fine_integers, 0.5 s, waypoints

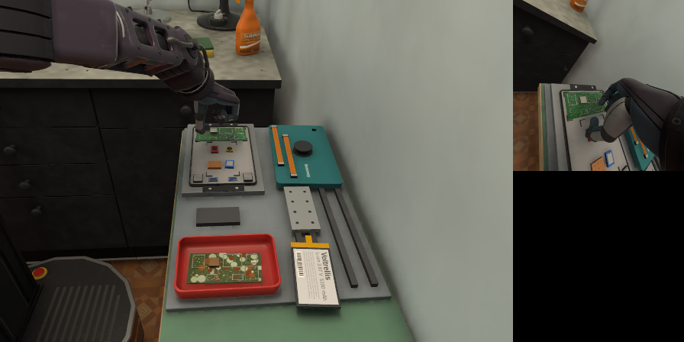R 516 -23 933, 1 -1 -100, 70 71 0, 15, tips 14 20 90, 14 58 92, 6 37 62, -8 34 55, -18 32 50. Base. Camera 520 -646 1317, 10 78 -61, 99 -9 5
51558,-2284,93327,11913,28932,-6,1490,1436,1990,9038,1438,5827,9185,555,3654,6222,-847,3405,5529,-1803,3239,5039,0,0,0

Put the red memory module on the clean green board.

51739,-4533,93360,2978,31200,-172,1502,1438,1970,9039,1439,5833,9181,555,3655,6204,-849,3427,5489,-1783,3235,5048,-16,16,-2
